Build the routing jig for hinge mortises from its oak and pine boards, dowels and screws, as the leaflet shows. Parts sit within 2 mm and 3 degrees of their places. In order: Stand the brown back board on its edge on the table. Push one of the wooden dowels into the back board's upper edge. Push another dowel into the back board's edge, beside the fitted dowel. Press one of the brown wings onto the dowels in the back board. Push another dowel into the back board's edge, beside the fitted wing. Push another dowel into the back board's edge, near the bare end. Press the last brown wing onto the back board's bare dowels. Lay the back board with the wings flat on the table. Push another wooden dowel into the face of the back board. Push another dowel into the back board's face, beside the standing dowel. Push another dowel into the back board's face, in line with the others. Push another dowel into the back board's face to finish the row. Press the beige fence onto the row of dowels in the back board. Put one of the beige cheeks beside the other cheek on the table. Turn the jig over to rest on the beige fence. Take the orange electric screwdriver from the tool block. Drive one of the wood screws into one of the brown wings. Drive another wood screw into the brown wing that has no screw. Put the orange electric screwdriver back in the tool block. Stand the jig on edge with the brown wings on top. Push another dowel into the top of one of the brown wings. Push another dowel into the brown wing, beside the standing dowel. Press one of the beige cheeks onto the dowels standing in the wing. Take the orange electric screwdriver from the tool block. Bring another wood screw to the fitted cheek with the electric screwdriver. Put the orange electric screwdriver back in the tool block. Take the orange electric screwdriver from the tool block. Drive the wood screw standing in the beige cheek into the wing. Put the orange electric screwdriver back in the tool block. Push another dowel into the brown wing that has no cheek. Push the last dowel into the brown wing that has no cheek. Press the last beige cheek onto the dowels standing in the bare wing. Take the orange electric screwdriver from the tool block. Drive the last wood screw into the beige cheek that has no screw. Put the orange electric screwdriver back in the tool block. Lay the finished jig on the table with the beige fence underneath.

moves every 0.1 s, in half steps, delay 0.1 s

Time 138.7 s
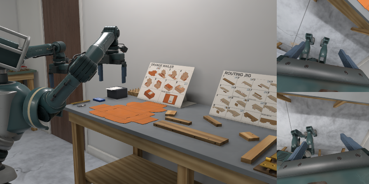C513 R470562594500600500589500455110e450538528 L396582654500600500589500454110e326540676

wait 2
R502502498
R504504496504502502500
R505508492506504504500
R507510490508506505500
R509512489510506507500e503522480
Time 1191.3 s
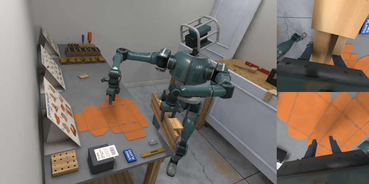C531 R479689516500600500529500596040e484628590 L568682474501600500403501477058e642621482

B511500512
B511500512
B511500512
B509500511
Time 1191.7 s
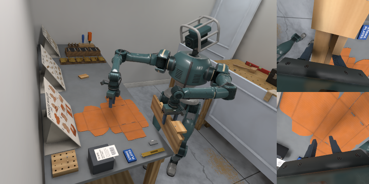C531 R480689506500600500525500597040e482628581 L570682467501600500404501473058e644621478

B509500510
B508500509
B508500509
B507500508
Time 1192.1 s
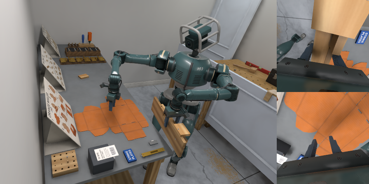C531 R481689498500600500522500598040e481628573 L573682462501600500404501471058e646621476

B506500506
B504500504
hold
B501500501
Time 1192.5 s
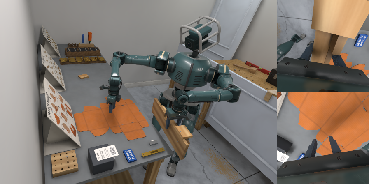C531 R482689493500600500520500598040e480628568 L574682459501600500405501469058e647621474

B501500501
B502500503
B503500504
B505500505
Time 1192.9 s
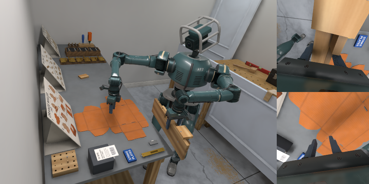C531 R482689492500600500520500598040e480628567 L574682458501600500405501468058e647621473

B506500507
B507500508
B509500509
B510500510
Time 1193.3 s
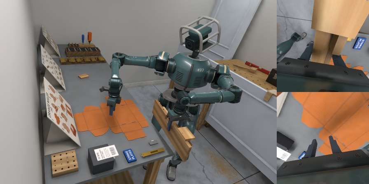C531 R483689487500600500518500598040e480628562 L576682455501600500406501467058e649621472

B510500511
B510500512
B510500512
B511500512
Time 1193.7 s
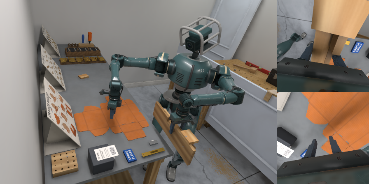C531 R484689480500600500515500599040e479628554 L578682450501600500407501464058e651621469

B511499512
B510499511
B509500511
B509500510
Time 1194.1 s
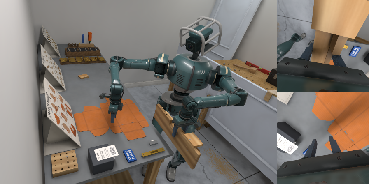C531 R487689470500600500511500599040e478628545 L582682444501600500408501460058e653621466

B508500509
B507500507
B506500506
B504500505
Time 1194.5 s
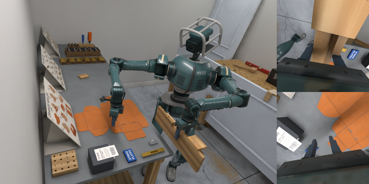C531 R489689464500600500509500600040e479628538 L584682440501600500409501458058e655621464

B503500504
hold
hold
B501500501
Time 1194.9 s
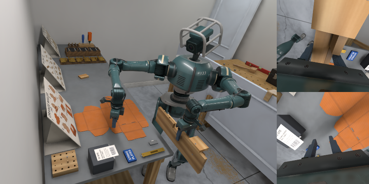C531 R490689461500600500508500600040e479628535 L585682439500600500410501457058e656621463

B503500503
B505500505
L500496500 B506500507
B507500508
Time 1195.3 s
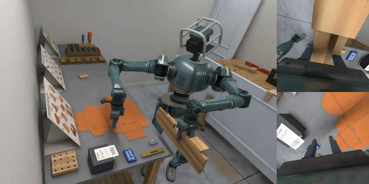C531 R490689459500600500507500600040e479628533 L586682437501600500410501456058e657621462

B508500509
B509500510
B510500511
B510500511
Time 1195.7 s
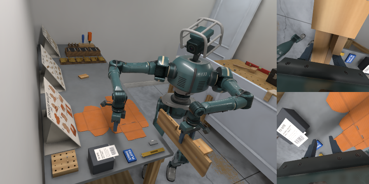C531 R492689453500600500504500600040e479628526 L589682434501600500411501454058e659621460

B510500512
B511500512
B511500512
B510500511
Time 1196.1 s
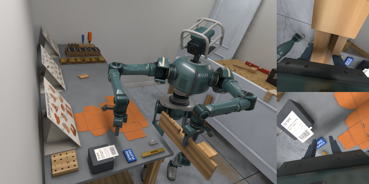C531 R495689444500600500501500600040e479628517 L593682429500600500413501451058e661621457

B510500511
B509500510
B508500509
B507500508
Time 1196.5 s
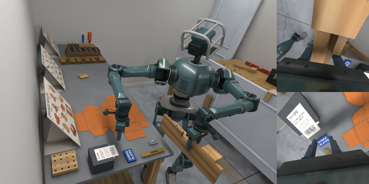C531 R499689436500600500498500600040e480628509 L596682424500600500415501448058e664621455

B506500507
B505500506
B503500504
B502500502
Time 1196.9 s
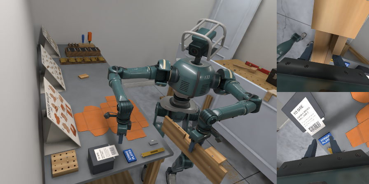C531 R501689431500600500495500600040e481628504 L599682421500600501416501446058e666621453

hold
B501499501
B503499503
B505500505
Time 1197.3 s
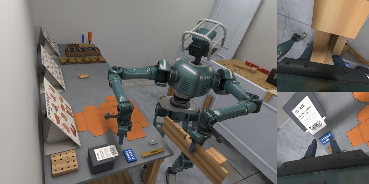C531 R501689430500600500495500600040e481628502 L599682420500600501416501446058e666621453

B506500506
B507500508
B508500509
B509500510
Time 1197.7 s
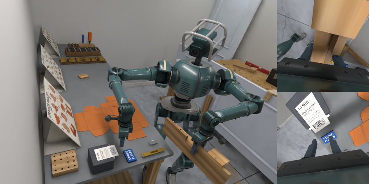C531 R503689426500600500493500600040e482628498 L601682418500600500417501444058e668621452

B509500511
B510500512
B511500512
B511500512
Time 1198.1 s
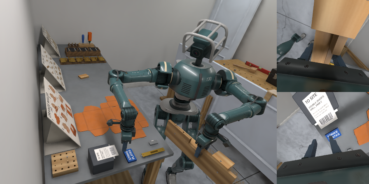C531 R507689419500600500490500600040e483628490 L605682414500600500419501442058e670621450

B510500511
B510500511
B510500510
B509500510
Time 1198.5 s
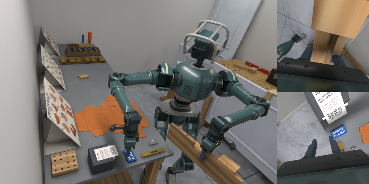C531 R511689411500600500487500599040e485628481 L609682409500600501421501439058e674621447

B508500509
B506500507
B505500506
B503500504
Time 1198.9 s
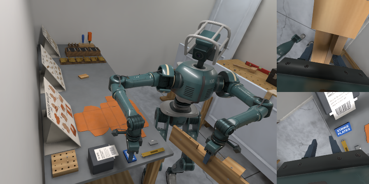C531 R514689405500600500484500599040e486628474 L613682406500600501422501437058e676621446

B502500503
hold
hold
hold
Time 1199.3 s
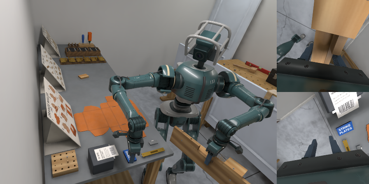C531 R516689403500600500483500599040e487628472 L614682405500600501423501436058e677621445

L500500500500500500500
R496500501500500500480
R474502503499498502500
R448504505497494505500
R423508508496490507500
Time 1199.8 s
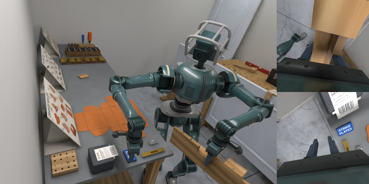C531 R515689403500600500483500599032e487628473 L614683405501600501423501436058e677621445

R407510508494488510500
R399510508495488512500
R395508509495488512500
R395510509495488512500
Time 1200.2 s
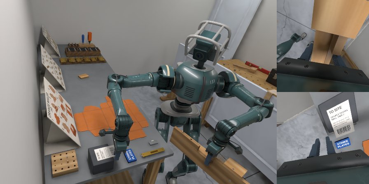C531 R495691405493600496475502597020e483629480 L614683405501600501423501436058e677621445

R395510509495488514500
R395510509495488514500
R395508509497488513500
R395508509497490511500
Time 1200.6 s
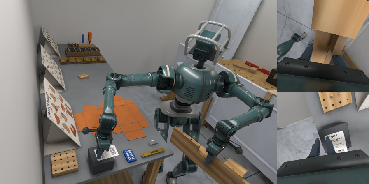C531 R476693406486599492467503594020e481631485 L614683405501600501423501436058e677621445

R394510507495488512500
R395512509495488514500
R401514507497488513500
R417530507497490513500
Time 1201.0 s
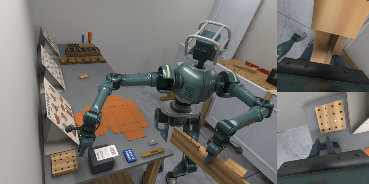C531 R453696407479597487459503591020e480632487 L614683405501600501423501436058e677621445

R439546504497492511500e505508486
R468550502498494509500e505506486
R488544501499496504500
R500526500499498502500
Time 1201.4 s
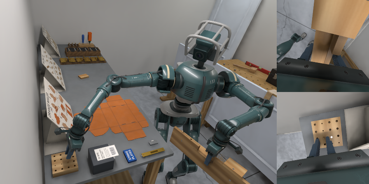C531 R437703408472595484453501588020e482633484 L614683405501600501423501436058e677621445

R500510500
hold
hold
hold
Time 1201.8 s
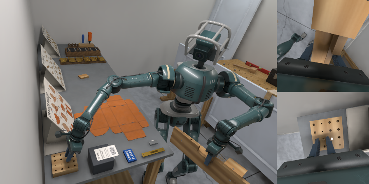C531 R437708408470594483451500587020e482634483 L614683405501600501423501436058e677621445

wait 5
R502514499
R502528501500498500500
R501534502
R499528502
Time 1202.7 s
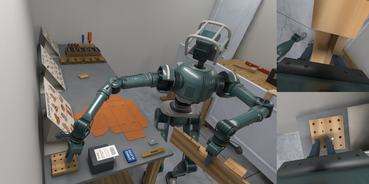C531 R437711408470594483451500587020e482635483 L614683405501600501423501436058e677621445

R500518500
hold
hold
R501498502500500500480
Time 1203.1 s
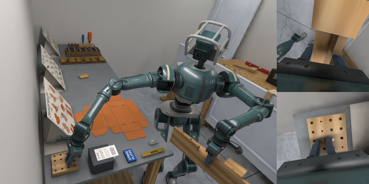C531 R437715408470594483451500587020e483636481 L614683405501600501423501436058e677621445

hold
hold
hold
hold
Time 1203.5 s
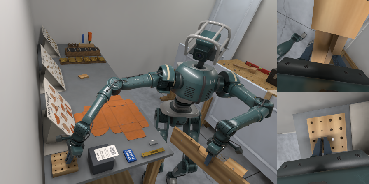C531 R437715408470594483451500587007e483636481 L614683405501600501423501436058e677621445

hold
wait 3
R500472500
R502444499
R513422493500494500500 L501494502
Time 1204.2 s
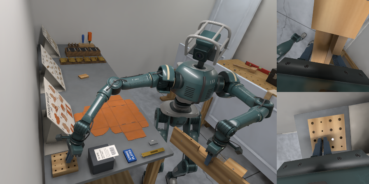C531 R437711408470594483451500587006e482636482 L614683405501600501423501436058e677621445

R529416484502488499500
R556432469502486499500
R580454457500484500500
R592470449500482500500
